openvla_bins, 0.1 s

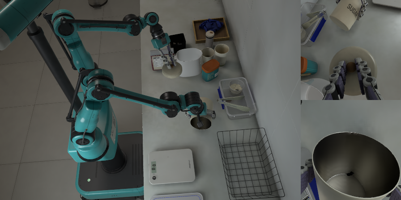R 268 88 1473, 33 33 88, -94 2 34, 103. L 110 -191 1513, 42 84 36, -82 51 -25, 19. Camera 1345, -12 -57 -81

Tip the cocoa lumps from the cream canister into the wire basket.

127 128 113 115 126 129 206 128 128 128 128 128 128 0
